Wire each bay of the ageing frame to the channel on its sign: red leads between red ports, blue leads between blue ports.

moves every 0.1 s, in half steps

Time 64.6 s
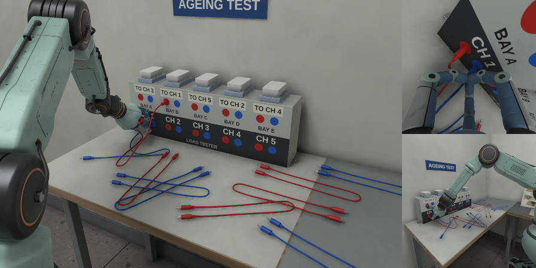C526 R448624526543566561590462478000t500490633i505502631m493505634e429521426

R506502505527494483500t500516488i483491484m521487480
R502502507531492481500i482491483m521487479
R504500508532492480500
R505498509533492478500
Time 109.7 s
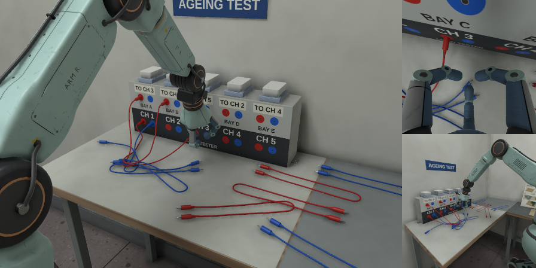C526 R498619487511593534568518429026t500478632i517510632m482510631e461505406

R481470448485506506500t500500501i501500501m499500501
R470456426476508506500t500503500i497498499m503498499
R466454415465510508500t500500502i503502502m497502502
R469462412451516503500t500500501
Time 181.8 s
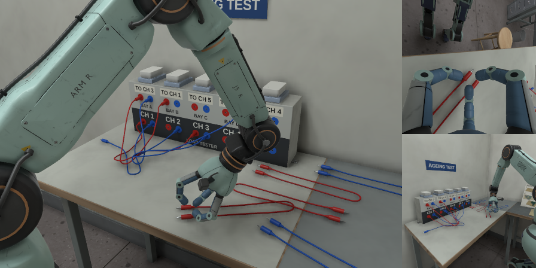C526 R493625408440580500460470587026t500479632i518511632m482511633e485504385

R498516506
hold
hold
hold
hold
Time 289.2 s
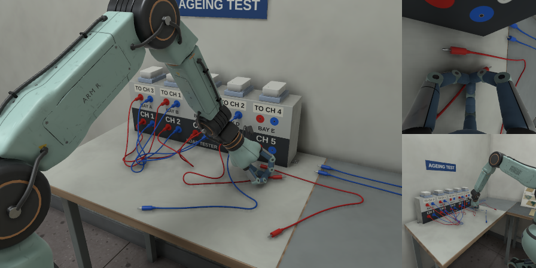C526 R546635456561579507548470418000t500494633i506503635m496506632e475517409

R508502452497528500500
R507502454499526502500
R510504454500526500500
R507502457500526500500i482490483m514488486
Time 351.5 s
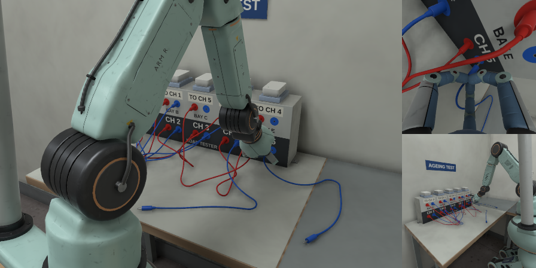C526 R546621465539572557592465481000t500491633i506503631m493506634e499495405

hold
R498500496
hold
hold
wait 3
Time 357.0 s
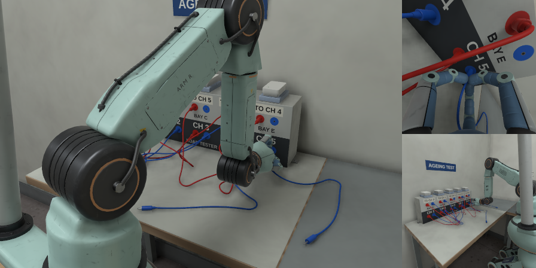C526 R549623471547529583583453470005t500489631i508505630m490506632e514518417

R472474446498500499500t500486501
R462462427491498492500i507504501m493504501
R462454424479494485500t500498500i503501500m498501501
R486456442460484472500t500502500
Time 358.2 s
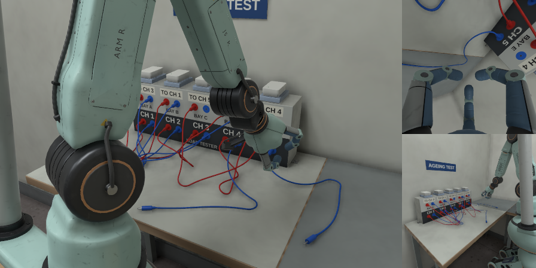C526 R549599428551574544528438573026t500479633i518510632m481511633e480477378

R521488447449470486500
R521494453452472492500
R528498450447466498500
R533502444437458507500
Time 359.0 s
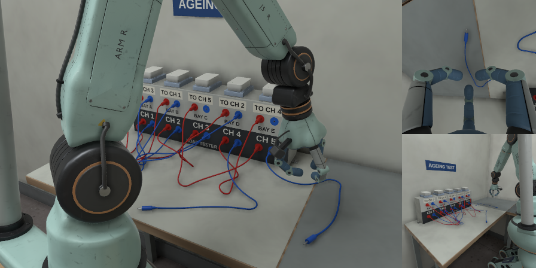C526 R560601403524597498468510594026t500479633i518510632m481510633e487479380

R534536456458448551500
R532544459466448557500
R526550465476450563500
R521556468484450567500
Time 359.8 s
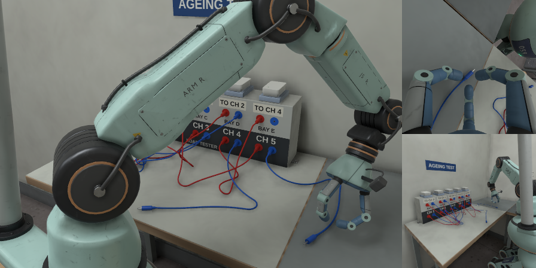C526 R567623390455582464416475547026t500479633i518510632m481510633e531515393

R488534508501490514500
hold
hold
hold
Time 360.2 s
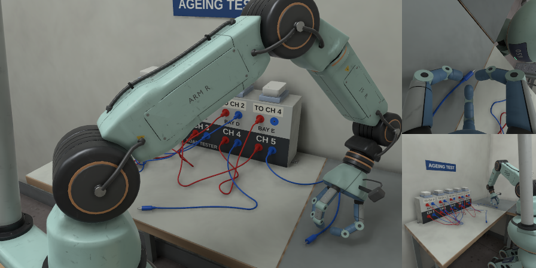C526 R565627391452579462415469543026t500479633i518510632m481510633e533520394

R500500500
hold
hold
R493512505499502502500i499500500m501500500
R487526510t500503498i495497497m505497497
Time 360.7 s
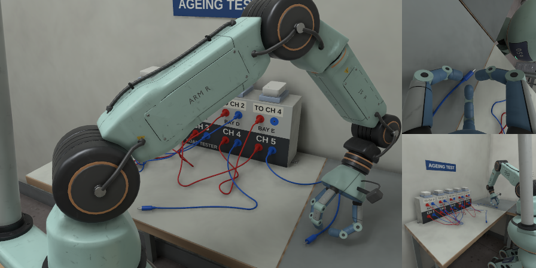C526 R564629392451579462416469544026t500479633i518510632m482510633e533520395

R485530511t500503500i498499500m502499500
R485528511500502500500t500504498i495497497m506497497
R491528508t500499501i501501501m499500501
R497528503t500503498i495497497m505497497
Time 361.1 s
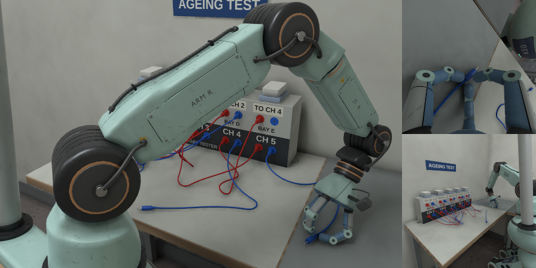C526 R562635394451578462416469545017t500483631i515508631m486508631e534524397

R502518501t500499502i502501502m498501502
R499516502
Rt500496504m495501503
Rt500502503i497498501m501497502
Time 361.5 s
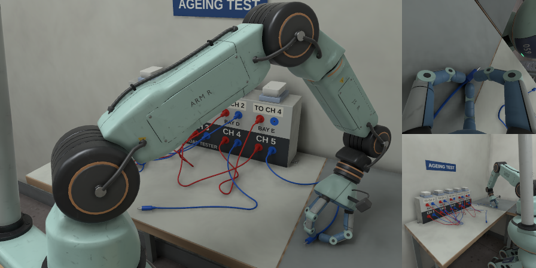C526 R562635394452579463416471546016t500484631i516509632m488509631e534524397

Rt500503502
Rt500504501i496498500m502497501
Rt500504501i495498500m503496500
Rt500504501i495498500m503495500
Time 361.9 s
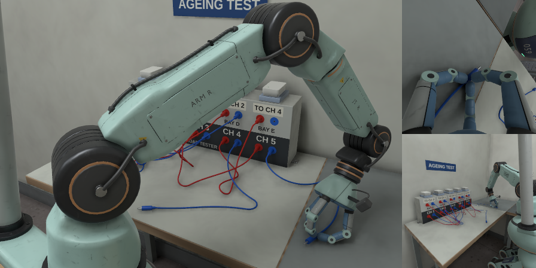C526 R562635394452580463416471545008t500489632i512507633m491508632e534524397

Rt500504501i499500500
Rt500501499i497498498m501497498
Rt500502498i495497496m503496496
hold
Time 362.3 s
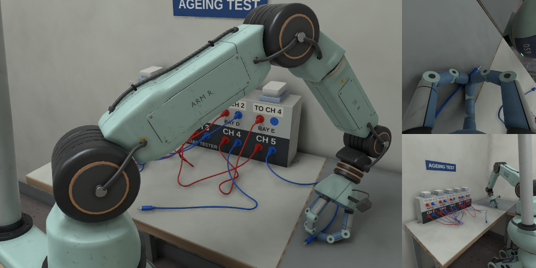C526 R562635394452579463416470545006t500490632i511506632m492507632e534524397

Ri495497498
Rt500502499i496498499m504495497
Rt500503498i496498499m505495496
hold
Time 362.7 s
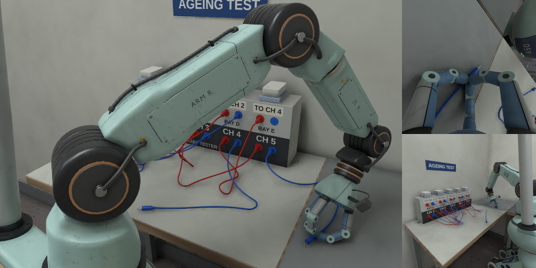C526 R562635394452579463416470545002t500490631i506504629m492507632e534524397

R497510497t500504497i496497498m506494495
R496494499t500505497i496498498m506493494
R496472499500500503500
R497444500503508497500t500506497i495497497m508493494
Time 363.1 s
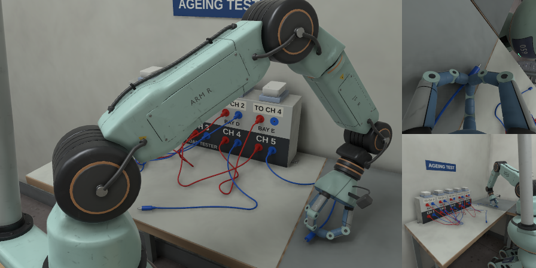C526 R562631394451579463416470546001t500491631i506503629m493506632e533522397

R495430503503520490500i494497496m509493493
R481430513508542478500t500507496i493496496m509492492
R464434528512564466500
R450442542514574465500t500508495i492496495m510492491
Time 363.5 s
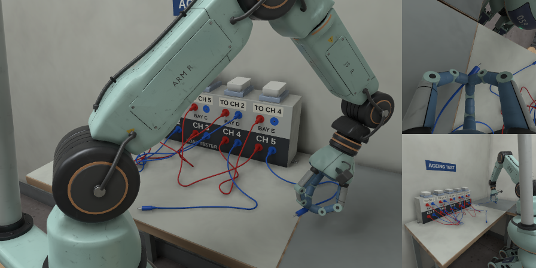C526 R558618398457589482429479568001t500491632i506503629m493506632e523504390

R441446552514576467500t500509494i491495493m512491489
R432450563516580472500t500510494i490495493
R424452570516582474500t500510493i489494492m513490488
R418454577518582478500t500511492i489494491m514489487
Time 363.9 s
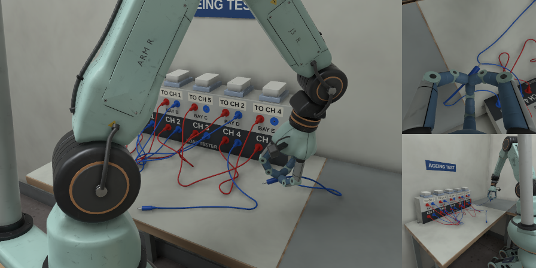C526 R542606414481597515482481597001t500491632i506503630m493507633e500485384

R413456584522580482500i488493490m515489486
R413460584525576489500
R413462586528572495500
R413464589530568499500
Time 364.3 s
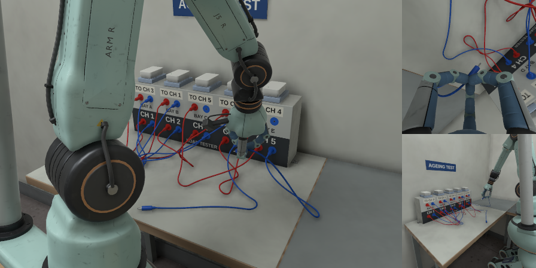C526 R524598434505593537534463587001t500491632i506503630m493507633e476476376

R411466592532566506500
R414470595532562511500
R417472597531560516500
R423474597530558520500
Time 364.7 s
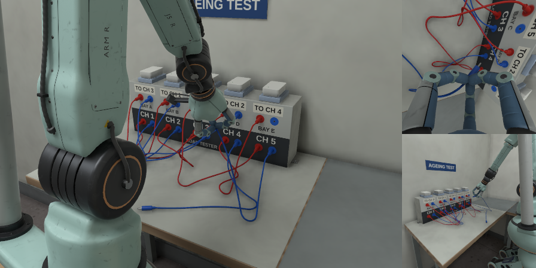C526 R506592454520583552571451551001t500491632i506503630m493507633e469474370

R425476597531558523500
R434480596534560525500
R440486601535564526500
R459500596529558521500
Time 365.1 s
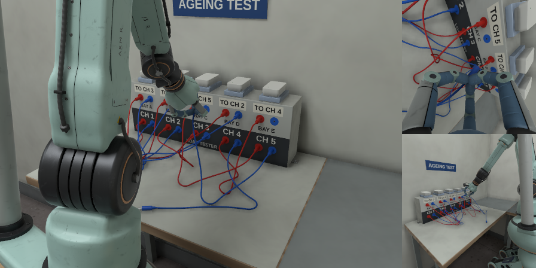C526 R494589475533575558592460501001t500491632i506503630m493507633e471475379

R483518587521548515500
R504526576514528509500
R515530567506510505500
R518526554
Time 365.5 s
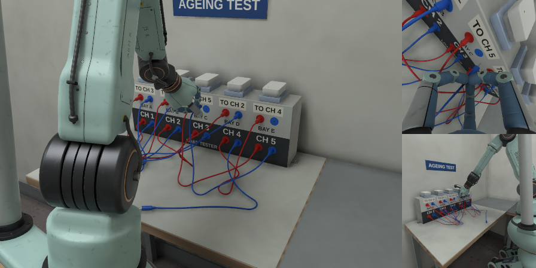C526 R496595490539573557592466481001t500491632i506503630m493507633e471482397

R512520541
R506512524t500509494i491495494m512491490
R502506510t500508495i492496495m510491491
R502500501501500498500
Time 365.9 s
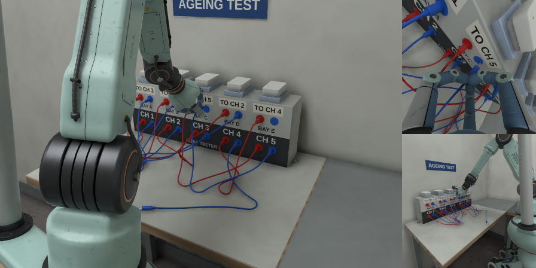C526 R497597494539572557592466481000t500491632i506503630m493506633e472484402

Rt500509494m511491490
hold
hold
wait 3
R492506506500502500500
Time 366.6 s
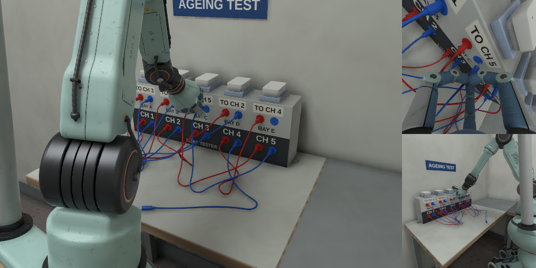C526 R497597494539572557592465481000t500491632i506503630m493507633e472485403

R488514511502506501500
R497514510
R506512505
R510510503
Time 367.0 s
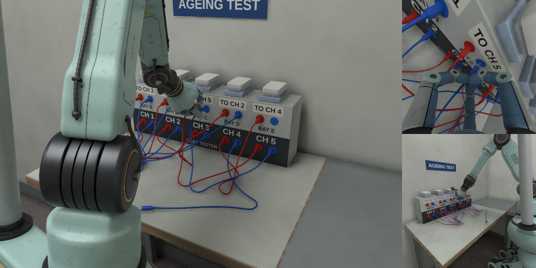C526 R496599496540572557591466478000t500491632i506503630m493507633e472486406

R512510505
R509506508
R505500509
hold
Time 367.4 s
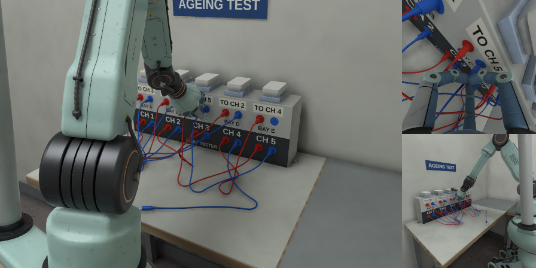C526 R498601497540572557592466478000t500491632i506503630m493507633e472487407

Rt500510493i490494492m513490488
R503500503t500511492i489494491m514489487
Rt500512491i487493489m515489485
hold
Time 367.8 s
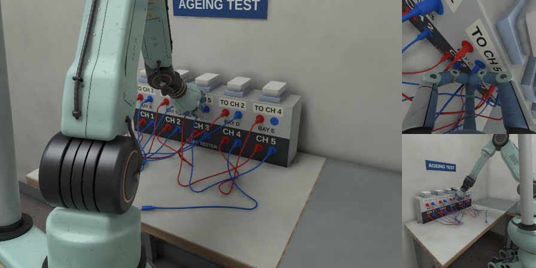C526 R498601498540572557592466478000t500491632i506503630m493507633e472487407

hold
R505500504510498490500t500515489i484491486m519487482
R506500505521496484500t500515488i483491485m519486480
R503500505528494482500t500514489i485491486m518487482
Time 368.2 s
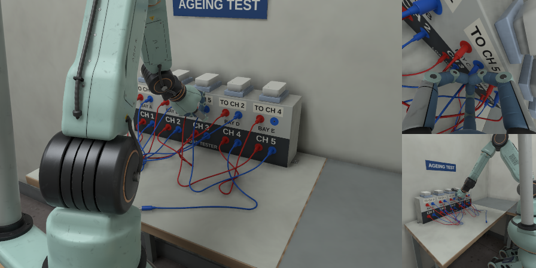C526 R499600498543565562590462477000t500491632i506503630m493507633e472488409

R505498507531492481500t500515488i484491485m519486481
R504498508531492481500t500516488i483490484m520486480
R505498509529494480500
R505496512529494480500
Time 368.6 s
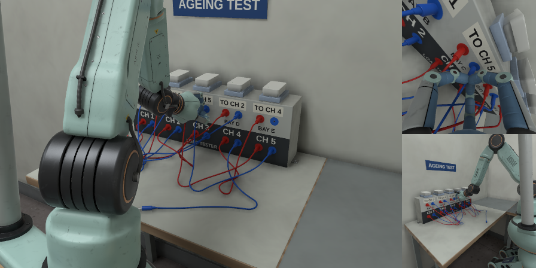C526 R499600499547544577586456473000t500491632i505503631m493507633e472493415

R505498512528492482500
R508498512517496488500
R510496516
R512496520
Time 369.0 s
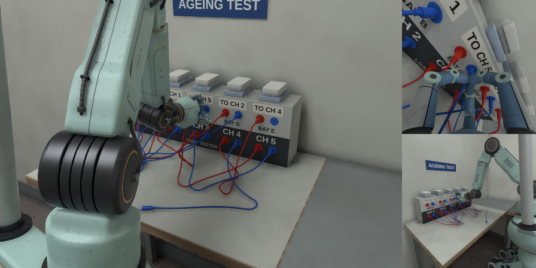C526 R499599499547531583583452471000t500491632i505503631m492506633e473497420

R515496526
R517496530
R519496531503500500500
R518494528
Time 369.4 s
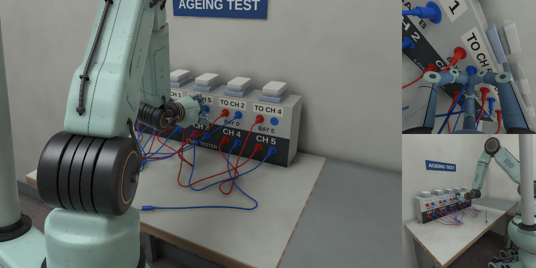C526 R499599500547531583583452471001t500491632i505503630m491506633e474498421

hold
hold
R512496520
R507494511
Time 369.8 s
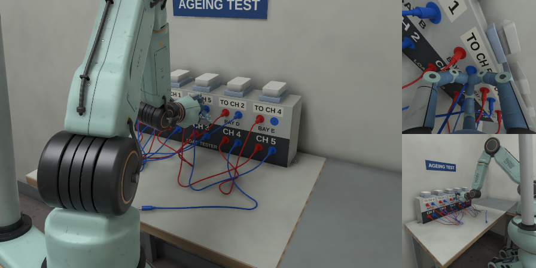C526 R499599500546531583583453471001t500490632i505503630m491506633e474498421

R503496503
R500496497
R500496497
R500496497
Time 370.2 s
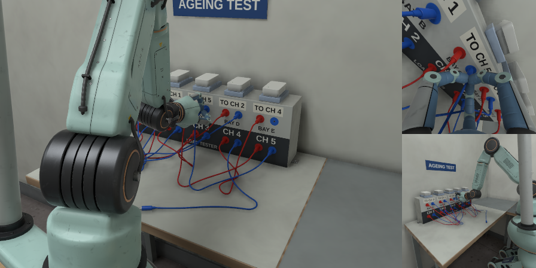C526 R499599500547530583583453470001t500491633i505503631m492506634e473497420

hold
Rt500517486i483490483m522486478
R500498497
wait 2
R500498500t500515488i485491485m520487480
Rt500506493i495497493m510493489
Rt500495498i507504499m497500496
R497496495t500496499i507504501m497501498
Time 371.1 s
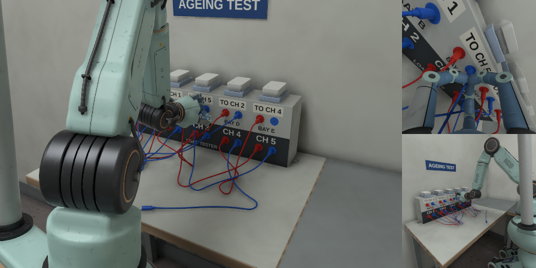C526 R499599500547530583583453470003t500489631i507504629m491506632e473497420

R485486472t500487502i513508503m489505500
R471478447499498502500t500487501
R462472433493488505500t500491500m493503500
R461474431484476510500t500499499m498501500
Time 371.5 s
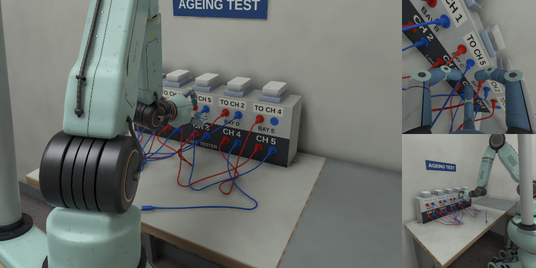C526 R492594488541534585586454477027t500477632i517510633m482510632e472491413

R469486440467460512500t500502500
R477502450450448508500
R480512442444438493500
R484516435449432476500
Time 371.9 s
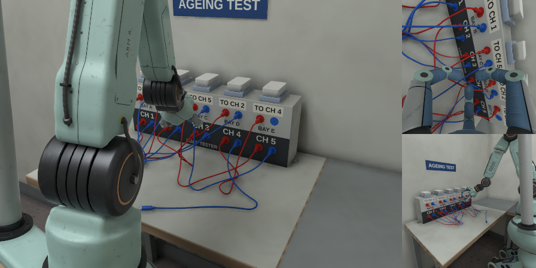C526 R486595476509562578584454527026t500479633i518511633m482511632e474479390

R492522447468432466500
R499526463487430466500
R500530472511432486500
R494530466527438512500
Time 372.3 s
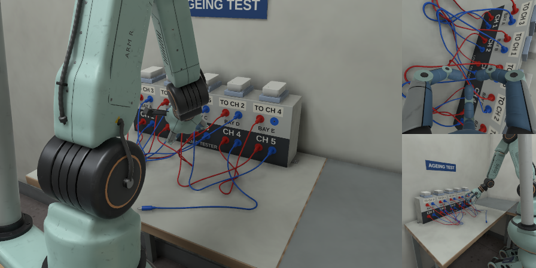C526 R484600468486566574554443561026t500479633i518511633m482511632e478479388

R486524442529448537500
R479514415522456549500
R473518395504460539500
R468532382488456524500
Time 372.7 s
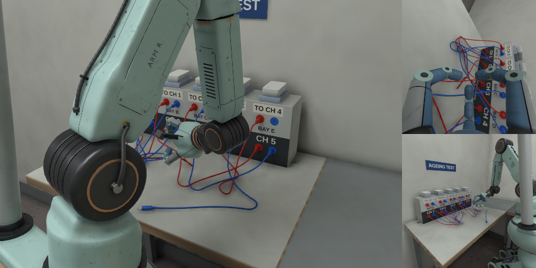C526 R478604447442545567545450573026t500479633i518511633m482511632e498490397

R463542381478452508500
R465546388474448494500
R466548399475440477500
R469550415478432464500
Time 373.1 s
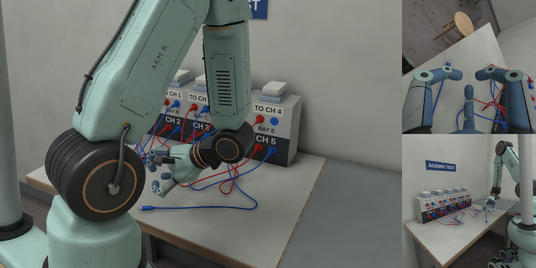C526 R469614423426560531508462592026t500479633i518511633m482511632e502492396

R476546447486432457500
R483540473496436458500
R489538501501452470500
R493538515501468486500
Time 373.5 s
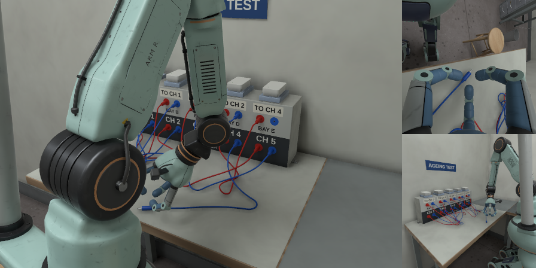C526 R466624417437578500462469587026t500479633i518511633m482511632e493490401

R495526512501484496500
hold
R500500500501500498500
hold
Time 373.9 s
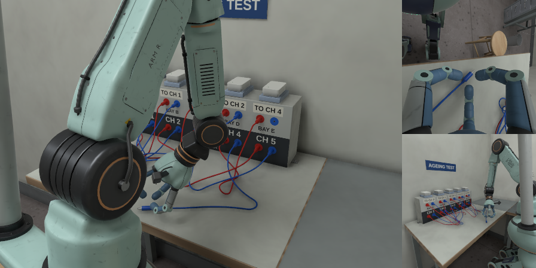C526 R466626418438579498457469585026t500479633i518511633m482511632e493492405

hold
hold
hold
R498514509500498500500
R496526520t500503498i495497497m504498497
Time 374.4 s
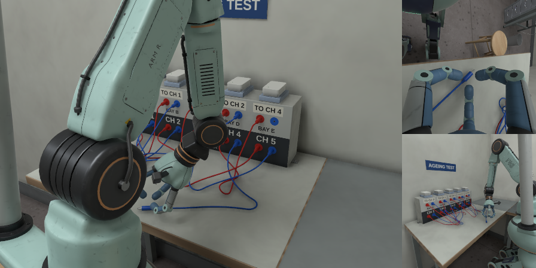C526 R466627419438579498457469585026t500479633i518511633m482511632e494493406

R495532525498498499500t500503500i498499500m502499500
R496532520t500504498i494496497m505497497
R498530512500498500500t500508496i490494494m510494494
R500526503t500501499i498498499m502499499
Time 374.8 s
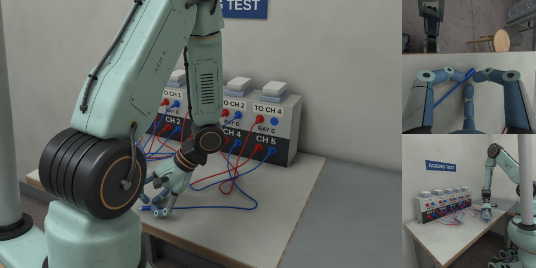C526 R465634423439579496456470584013t500484630i512507630m487507629e496499413

R500518500t500498502i504502503m497502503
Rt500494505m493504505
R500512503t500492506m492503506
Rt500500505i496498501m498500505
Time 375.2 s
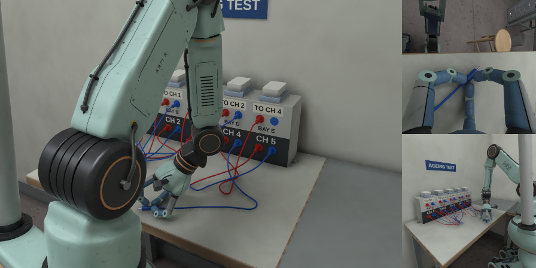C526 R465635423439579496455471585012t500487629i515508632m490507629e496500413

Rt500502504i496498500m499499504
Rt500503503i495498500m500498503
Rt500504501i495497500m502496501
Rt500500501i499500500
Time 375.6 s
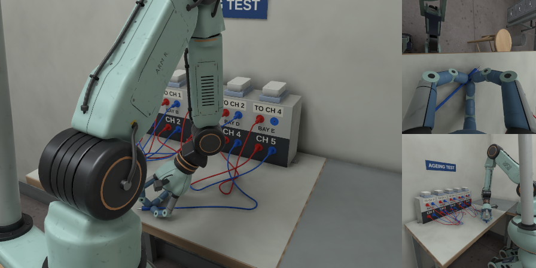C526 R466635423440580496456471585008t500489632i512507633m491508632e496499413

Ri499499499m499498500
Rt500503498i495497497m503495497
hold
Ri495497497
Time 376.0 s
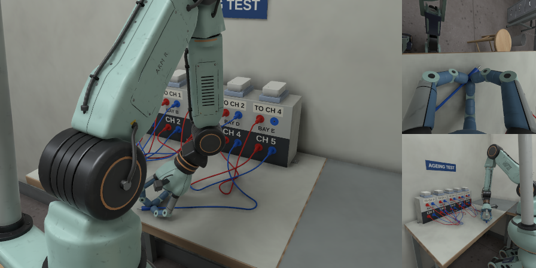C526 R466635423439579496456471585006t500490632i510506631m492508632e496500413

hold
hold
R497494503
R497474503503500503500
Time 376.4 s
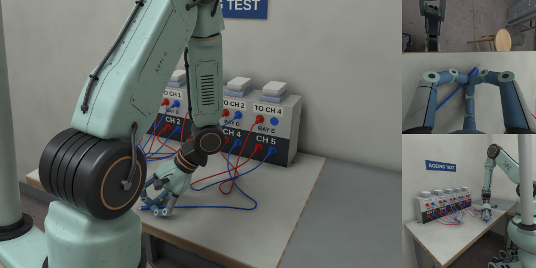C526 R465634423439579496455470584003t500490632i507504629m492506632e496499413

R497444500504508501500t500504498i498499500m503496497
R506424499504520498500t500504498i498499500m505496497
R528422507506544499500t500505497i497499499m505496496
R553428521509566502500t500505497i497498498m507495495
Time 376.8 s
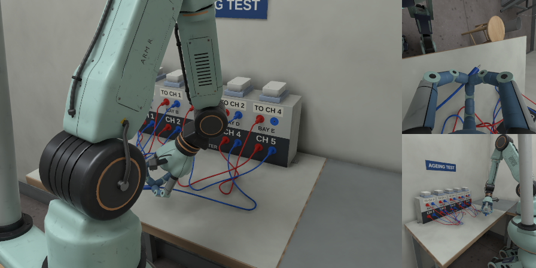C526 R468620425441580509471468590002t500491632i506504629m492506632e490487398

R577436532510572503500t500506496i496498497m507494494
R595442542513570500500t500507496i496497497m508494493
R600448546514564493500i495497497m509493493
R604452547514564486500t500507495i494496496m509493492
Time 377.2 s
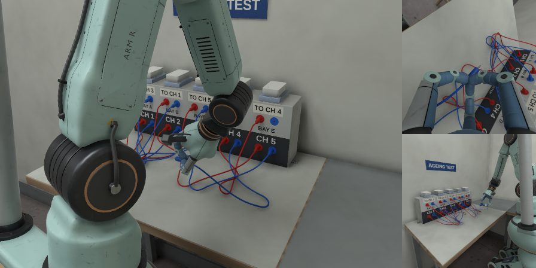C526 R491606435460578548523458588001t500491632i506504629m492507632e485480384

R602458546512564479500t500508495m510492492
R600460546508566475500t500509494i493495495m511492491
R591464541499570473500
R577468532494576476500t500510493i491495493m513491489
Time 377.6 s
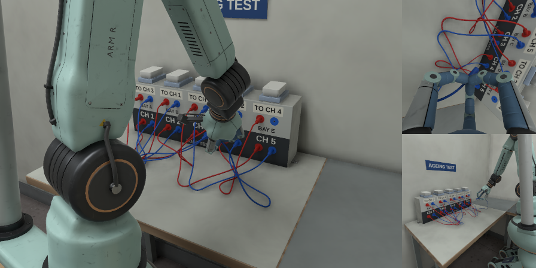C526 R513598445503580560555448566001t500491632i505503630m492507633e476475376

R561468517501578493500
R553468505514576511500t500511492i490494492m514490488
R560472508525572523500t500512492i489493491m515489487
R572476523532570527500
